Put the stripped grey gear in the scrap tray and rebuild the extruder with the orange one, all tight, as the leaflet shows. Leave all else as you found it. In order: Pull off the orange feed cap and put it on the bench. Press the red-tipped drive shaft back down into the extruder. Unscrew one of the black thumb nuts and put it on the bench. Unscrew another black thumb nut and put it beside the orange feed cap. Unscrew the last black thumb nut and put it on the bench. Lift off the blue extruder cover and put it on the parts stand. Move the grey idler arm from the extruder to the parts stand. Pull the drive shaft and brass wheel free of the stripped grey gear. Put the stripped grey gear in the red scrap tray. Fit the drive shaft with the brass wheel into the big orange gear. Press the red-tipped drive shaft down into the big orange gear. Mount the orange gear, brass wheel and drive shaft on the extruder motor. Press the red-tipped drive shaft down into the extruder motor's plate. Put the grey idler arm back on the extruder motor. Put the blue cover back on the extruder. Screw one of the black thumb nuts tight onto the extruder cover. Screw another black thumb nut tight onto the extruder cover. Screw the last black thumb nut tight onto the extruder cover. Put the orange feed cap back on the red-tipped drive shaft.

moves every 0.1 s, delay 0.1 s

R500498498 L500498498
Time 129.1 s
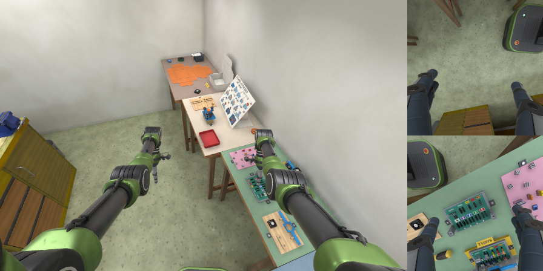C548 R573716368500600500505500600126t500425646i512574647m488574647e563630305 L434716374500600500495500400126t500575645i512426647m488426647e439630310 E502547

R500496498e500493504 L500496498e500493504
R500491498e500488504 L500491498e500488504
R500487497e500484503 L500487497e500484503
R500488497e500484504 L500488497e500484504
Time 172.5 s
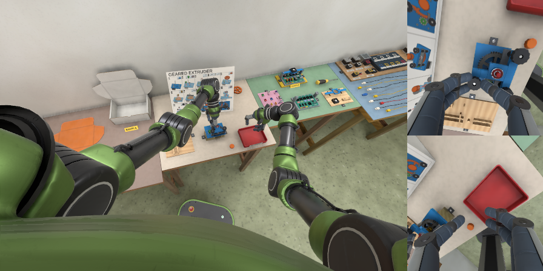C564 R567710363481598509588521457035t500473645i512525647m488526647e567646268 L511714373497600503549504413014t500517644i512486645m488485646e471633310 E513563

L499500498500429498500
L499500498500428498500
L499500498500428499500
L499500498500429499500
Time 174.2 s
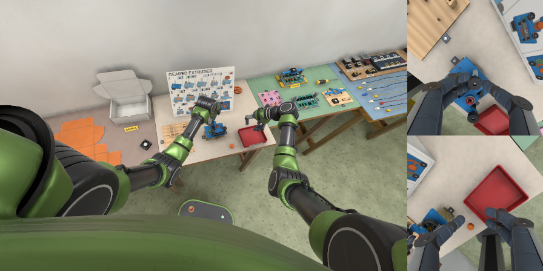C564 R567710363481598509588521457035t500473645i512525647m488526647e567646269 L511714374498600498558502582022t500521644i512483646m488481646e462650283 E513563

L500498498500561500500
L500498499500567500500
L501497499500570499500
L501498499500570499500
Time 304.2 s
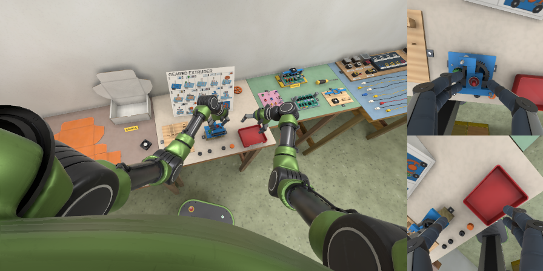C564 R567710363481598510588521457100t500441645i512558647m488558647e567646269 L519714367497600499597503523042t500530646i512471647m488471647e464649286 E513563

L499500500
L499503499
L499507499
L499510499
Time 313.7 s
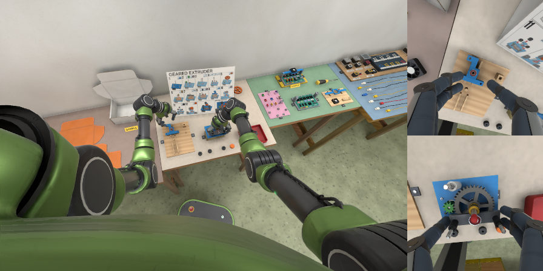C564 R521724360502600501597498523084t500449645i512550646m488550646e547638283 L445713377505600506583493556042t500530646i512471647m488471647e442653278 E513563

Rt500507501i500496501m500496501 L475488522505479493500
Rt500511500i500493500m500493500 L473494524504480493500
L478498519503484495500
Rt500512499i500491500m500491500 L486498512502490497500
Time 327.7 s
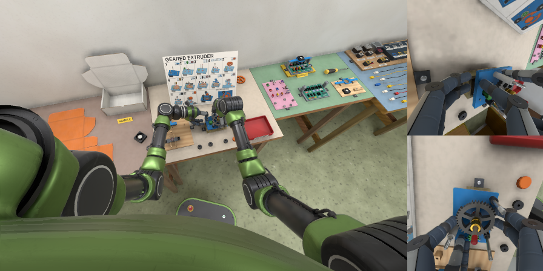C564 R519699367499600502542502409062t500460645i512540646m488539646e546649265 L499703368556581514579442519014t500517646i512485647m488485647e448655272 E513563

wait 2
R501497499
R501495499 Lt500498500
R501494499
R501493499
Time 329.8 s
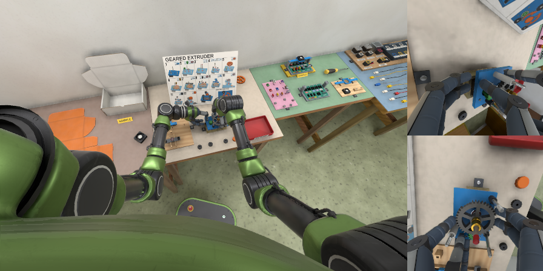C564 R519698367499600502542502409068t500457645i512543647m488541646e546649265 L499703368556581514579442519014t500516645i512485647m488485647e448655272 E513563

Ri500502500
Rt500498500
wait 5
Lt500497500
R500493499 L500499499
R501486499 L499496499
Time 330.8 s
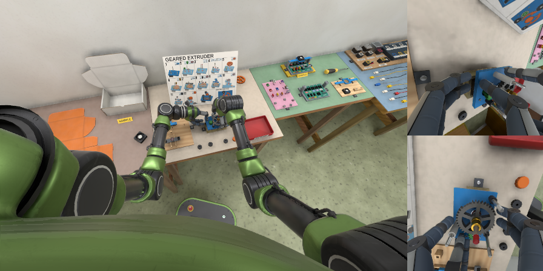C564 R519698367499600502542502409076t500453645i512546647m488545646e546649265 L499703368556581514579442519014t500516645i512485647m488485647e448655272 E513563

R501476499 L496491498
R501469499t500505500i500496500m500495500 L493486497500501501500
R500465499t500513500i500488500m500488500 L486482495499500504500t500501500
R500466499499496500500i500488500m500488500 L479479493498500508500t500505500i500497500m500497500
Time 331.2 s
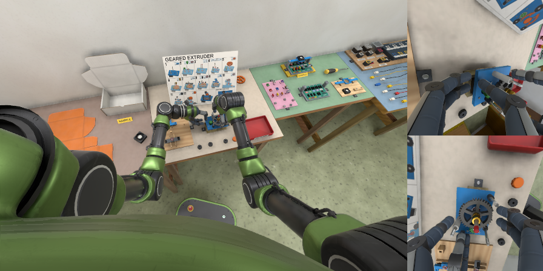C564 R519690366499600502542502409072t500455645i512544647m488544646e545648266 L498700368556582513580443519012t500514645i512485647m488485647e448655270 E513563

R499476498498478499500t500512500i500488500m500488500 L471476491497500513500t500513500i500489500m500489500
R500487498497457497500t500512500i500488500m500488500 L465474489496500516500t500521500i500481500m500481500
R499495498498440497500t500512500i500488500m500488500 L460474487495500518500t500526500i500475500m500475500
R499497499499432499500t500512500i500488500m500488500 L457476486495500519500t500524500i500476500m500475500
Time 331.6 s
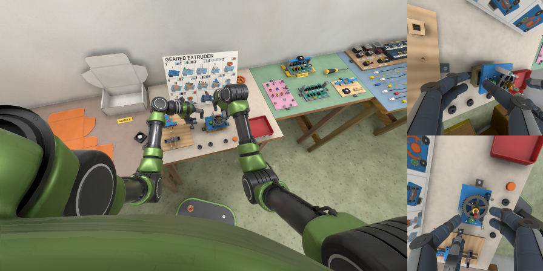C564 R519683366501600499565499424042t500471645i512530647m488529646e546646271 L488693365544589511587455520039t500529646i512473647m488473647e447656269 E513563

R499497499500430500500t500507500m500493500 L460479486495500517500
R499497499500430501500t500504499i500497499m500497499 L466483488496500515500
R499498498500430501500t500502500i500497500m500497500 L478488491
R498498498500434501500t500503499i500498499 L489493495499500505500
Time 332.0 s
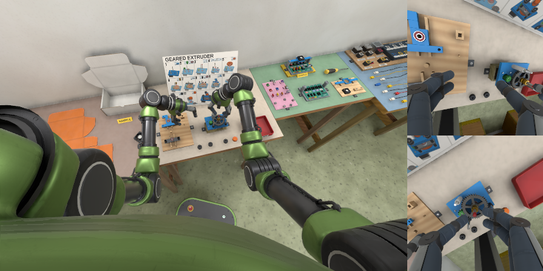C564 R519683366503600500599497483024t500479645i512521647m488521646e547641278 L475687361528596507593471522077t500548646i512454647m488453647e446656269 E513563

R499498498501452499500t500508498i500493499m500494499 Li500499500
R499498498501474498500t500499500i500499500m500500501
R500499498501490497500t500504499i500496499m500496499
Rt500498502i500500501m500500501
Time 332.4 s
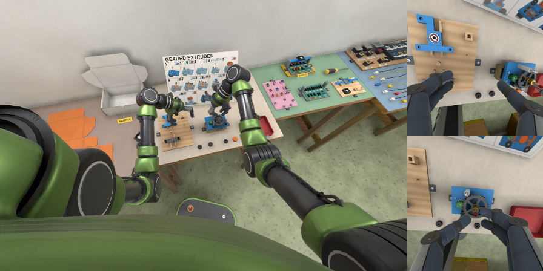C564 R518682365503600502591497542015t500484644i512517646m488517646e545635286 L472686360524597506594476523079t500549646i512453647m488452647e446656268 E513563

Rt500503500i500498500m500497499
Rt500508497i500494498m500493497
Rt500499500i500500501m500500501
Rt500497501m500502501
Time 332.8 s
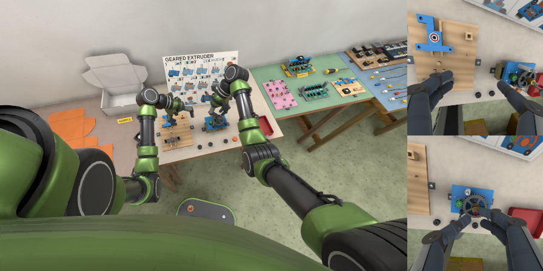C564 R518682366505600502589495544012t500486644i512515646m488515645e545635287 L473686360524597506594476523079t500549646i512453647m488452647e446656269 E513563

hold
Ri500502500
hold
hold
R500507498
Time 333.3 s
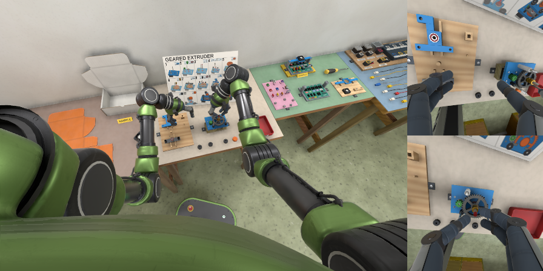C564 R518682366505600502590495544016t500483645i512516646m488516647e545635287 L473686360524597506594476522079t500549646i512453647m488452647e446656269 E513563

R499516497
R500523497
R500525497
R501522498
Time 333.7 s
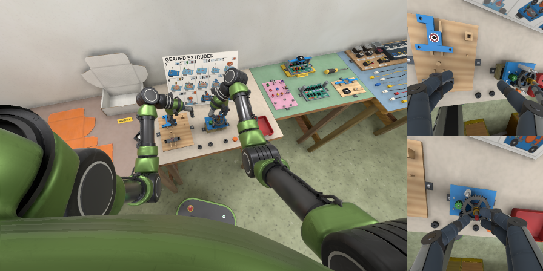C564 R518689365505600502590495544016t500483645i512517646m488516647e545635286 L473686360524597506594476523079t500549646i512453647m488452647e446656269 E513563

R501519499
R501512499
hold
hold
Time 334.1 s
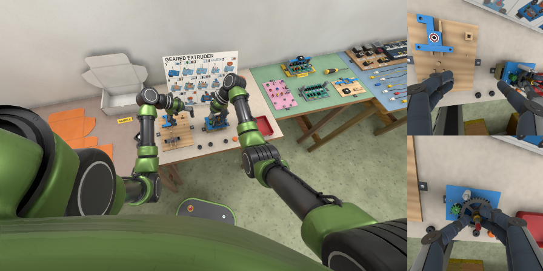C564 R518694365505600502590495544016t500483645i512517646m488516647e545636286 L473686360524597506594476523079t500549646i512453647m488452647e446656269 E513563

Rt500503500i500496500m500496500
Rt500504500m500495500
Ri500496500
Rt500504500i500495500m500495500
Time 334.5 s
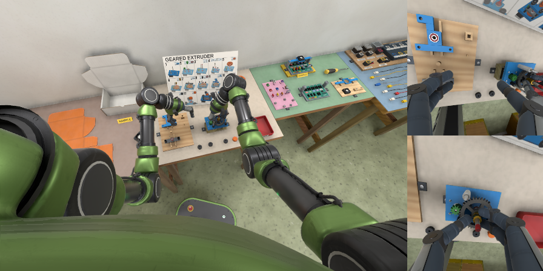C564 R518694365505600502590495544011t500486645i512514646m488513647e545636286 L473686360524597506594476523079t500549646i512453647m488452647e446656269 E513563

Rt500501500i500499500m500499500
Rt500504498i500497498m500497498
Rt500507496i500495497m500494497
Rt500508496i500494497
Rt500507497i500494498m500494498
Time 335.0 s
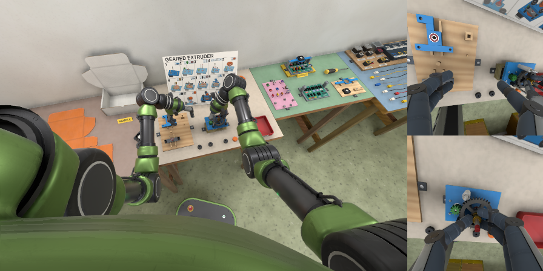C564 R518694365505600502590495544005t500489644i512512646m488511646e545636286 L473686360524597506594476523079t500549646i512453647m488452647e446656269 E513563

Rt500506498i500494498
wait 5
R501498499
R501497499
R501496499
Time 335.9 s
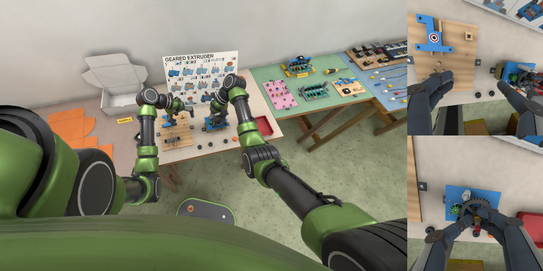C564 R518694365505600502590495544005t500489644i512512646m488510646e545636286 L473686360524597506594476523079t500549646i512453647m488452647e446656269 E513563

R501495499
hold
hold
hold
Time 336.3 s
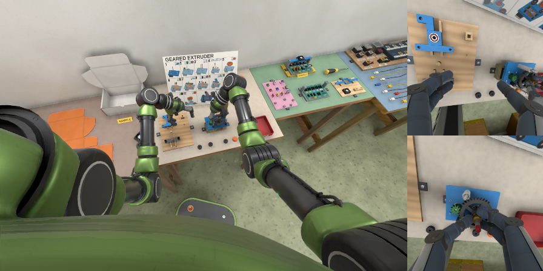C564 R518693365505600502590495544005t500489644i512512646m488510646e545636286 L473686360524597506594476523079t500549646i512453647m488452647e446656269 E513563

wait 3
R501499499
hold
R501498499
R501490499
R501481499
R501474499
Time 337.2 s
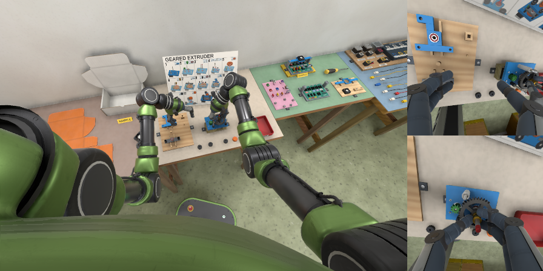C564 R518691365505600502590495544005t500489644i512512646m488510646e545635286 L473686360524597506594476523079t500549646i512453647m488452647e446656269 E513563

R500471499
R498471500500501500500
R495474503499502501500
R490482509498503501500
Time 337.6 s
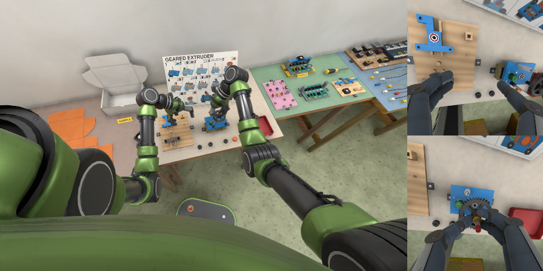C564 R518682366505600502590495544005t500489644i512512646m488510646e545635286 L473686360524597506594476522079t500549646i512453647m488452647e446656269 E513563

R485489514498503500500
R482495518498503500500
R481498518498503500500
R487499512
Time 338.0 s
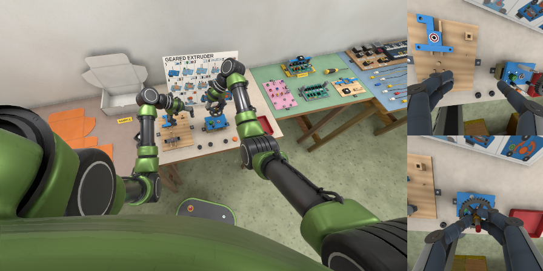C564 R513679371504600499591497540005t500489644i512512646m488510646e542628293 L473686360524597506594476523079t500549646i512453647m488452647e446656269 E513563

hold
hold
hold
R501498499
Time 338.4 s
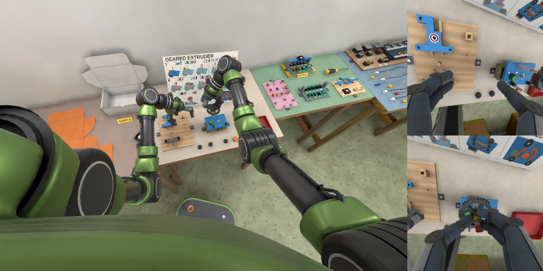C564 R511679373504600499592497540005t500489644i512512646m488510646e541626295 L473686360524597506594476523079t500549646i512453647m488452647e446656269 E513563

hold
hold
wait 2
R500500499
R499501499
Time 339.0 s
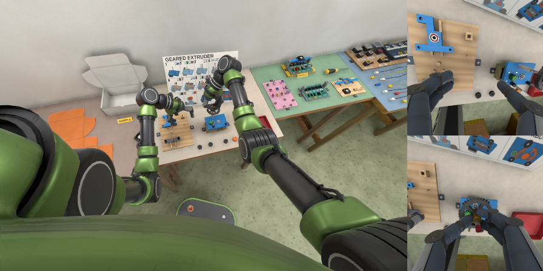C564 R511679373504600499592497540005t500489644i512512646m488510646e541626295 L473686360524597506594476523079t500549646i512453647m488452647e446656269 E513563

R499502499
R500503499
R501505499
R501505499
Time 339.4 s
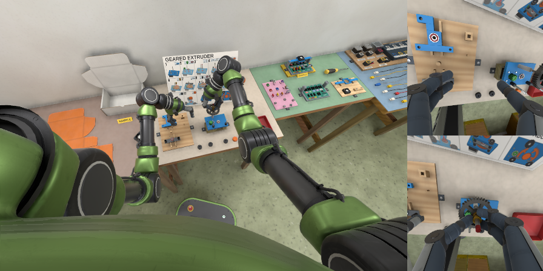C564 R510680373504600499592497540005t500489644i512512646m488510646e541625296 L473686360524597506594476523079t500549646i512453647m488452647e446656269 E513563

R501507499
R501508499t500505498
R501510499i500495499
R502512498
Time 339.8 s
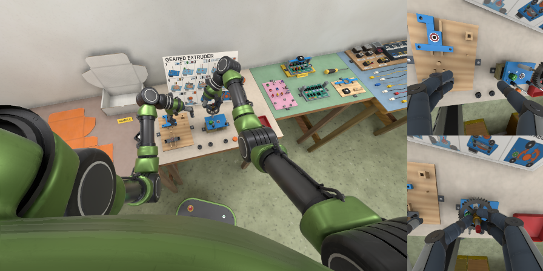C564 R510681374504600499592497540004t500489644i512511645m488509645e541625297 L473686360524597506594476522079t500549646i512453647m488452647e446656269 E513563

R502513497m500496499
R502514497
R501514497
R501514497
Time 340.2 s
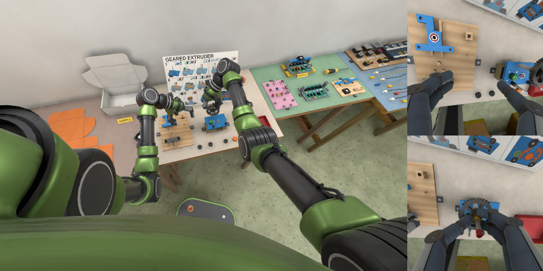C564 R510684374504600499592497540004t500489644i512511646m488509645e541625297 L473686361524597506594476522079t500549646i512453647m488452647e446656269 E513563

R501513497
R501513497
hold
hold
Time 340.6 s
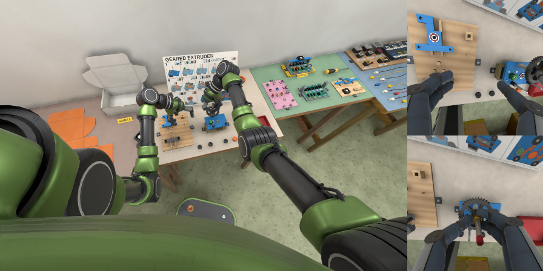C564 R510687374504600499592497540004t500489644i512512646m488510646e541625297 L473686361524597506594476522079t500549646i512453647m488452647e446656269 E513563

hold
hold
hold
hold
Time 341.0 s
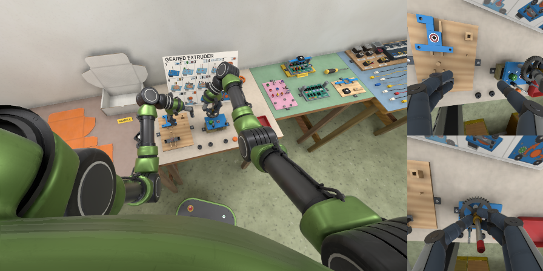C564 R510687374504600499592497540004t500489644i512512646m488510646e541625296 L473686360524597506594476522079t500549646i512453647m488452647e446656269 E513563

hold
R501496498
R502491498t500504499 L502499500
R503483498500503500500t500503499m500496498 L509494502
R507478498501507500500i500495498 L519489505500499501500
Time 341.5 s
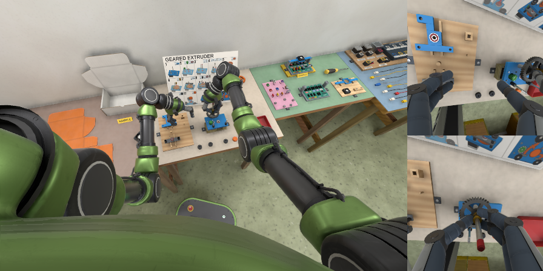C564 R510686374504600499592497539005t500489644i512512646m488510646e541625296 L473686360524597506594476523079t500549646i512453647m488452647e446656269 E513563

R523480495500513500500t500504499 L534488511498496504500
R542486493500519500500m500497499 L547492515496493508500
R557493491500523500500 L556496519495490510500
R564498491501524500500 L560497520496488511500
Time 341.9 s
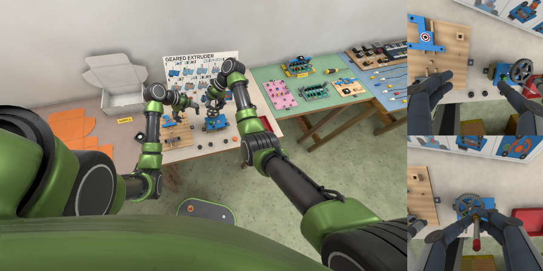C564 R519680373504600498597497525005t500488645i512511646m488509646e547631291 L484683364518598504594482528079t500549646i512453647m488452647e450654275 E513563

R565501491501525500500 L561498521496487512500
R565501491500525500500 L559498520497487512500
R565501491500525500500 L551498517498489510500
R565501490500525500500 L541499513499491508500
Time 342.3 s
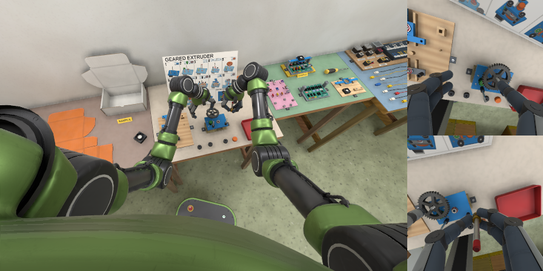C564 R539681370503600498600497497005t500488645i512511646m488510646e555638284 L502683371504600500591496542079t500549646i512453647m488452647e459650286 E513563

R564502490500525499500 L526499508
R564502490500526499500 L513499503500497502500
R564502490500526499500
R564502491500525499500
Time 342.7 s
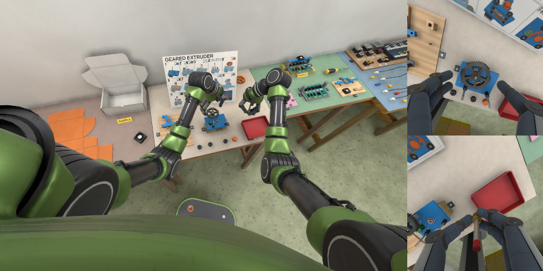C564 R558681367502600497596497472005t500488645i512511646m488510646e561641279 L511683374498600499588502547079t500549646i512453647m488452647e462648289 E513563

R564501491500525499500
R564501491500525499500
R565502491500525499500
R565502491500525499500
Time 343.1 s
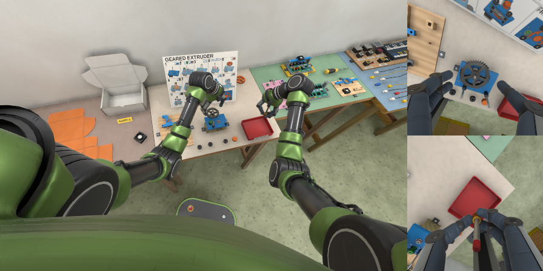C564 R582682364502600496581496442005t500488645i512511646m488510646e570642275 L511683374499600499588502548079t500549646i512453647m488452647e462648289 E513563

R564502491500525499500
R564502491500525499500
R564502491500525499500
R563501491501525498500
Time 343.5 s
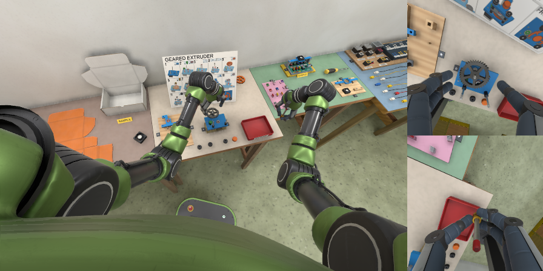C564 R601683362501600495564496424005t500488645i512511646m488510646e575642273 L511683374499600499588502548079t500549646i512453647m488452647e462648289 E513563

R557500492500523498500
R548500493500519498500
R531500495500513499500
hold
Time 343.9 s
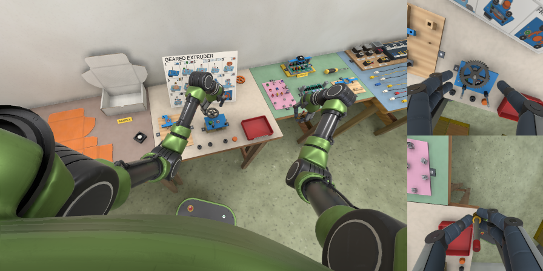C564 R622684359501600495540495408005t500488645i512511646m488510646e583640273 L511683374499600499588502547079t500549646i512453647m488452647e462648289 E513563

hold
hold
hold
hold
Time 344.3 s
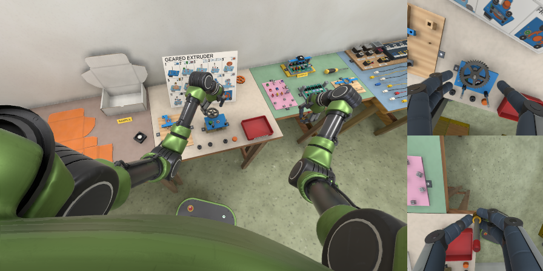C564 R625684358501600495536495407005t500488645i512511646m488510646e583640273 L511683374499600499588502547079t500549646i512453647m488452647e462648289 E513563

hold
R498498499 L498500500
R497498499 L497500500
hold
hold
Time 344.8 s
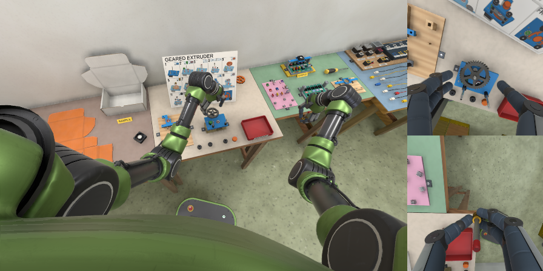C564 R624684358501600495536495407005t500488645i512511646m488510646e583640272 L510683374499600499588502547079t500549646i512453647m488452647e462648289 E513563

hold
hold
L500509498
L500518497
L500524497
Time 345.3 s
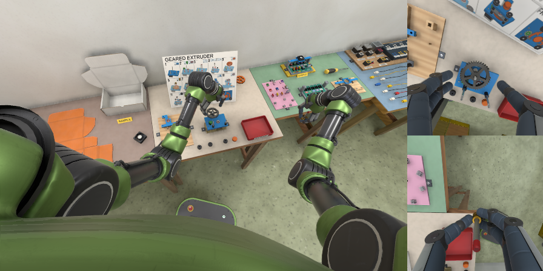C564 R624684358501600495537495407005t500488645i512511646m488510646e583640272 L510683374499600500588501548079t500549646i512453647m488452647e462648289 E513563

L500521498
L499514498
L499507499
hold
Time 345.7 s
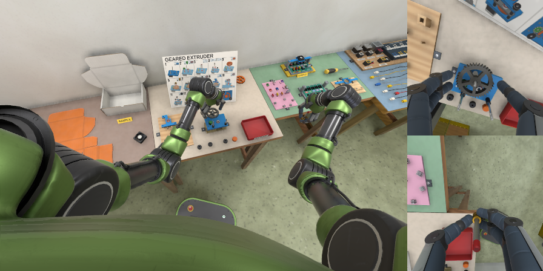C564 R624684358501600495536495407005t500488645i512511646m488510646e583640272 L511690374498600499588502548079t500549646i512453647m488452647e462649287 E513563

Lt500496500i500504500m500503500
Lt500489500i500511500m500511500
Lt500489500i500511500
Lt500499500i500500499m500500499
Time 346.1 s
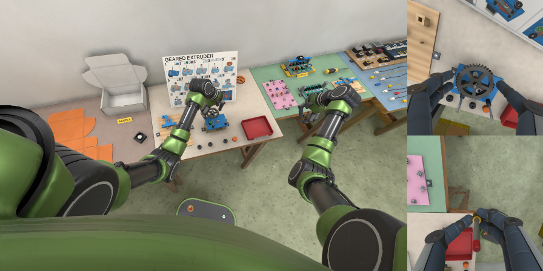C564 R624684358501600495537495407005t500488645i512511646m488510646e583640272 L511691374499600499588502547073t500545646i512456647m488455647e461649287 E513563

Lt500498499i500501499m500500499
Lt500494499i500504499m500503499
Lt500491499i500507500m500506500
hold
Rm500498499 Lt500491499i500509500m500508500
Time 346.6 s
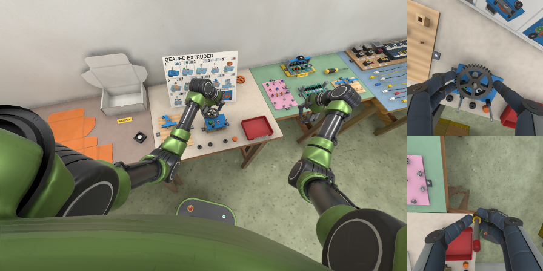C564 R624684358501600495537495407005t500488645i512511646m488510646e583640272 L511691374499600499588502547065t500541645i512459646m488458646e461649287 E513563

hold
Lt500491499
hold
L499498499
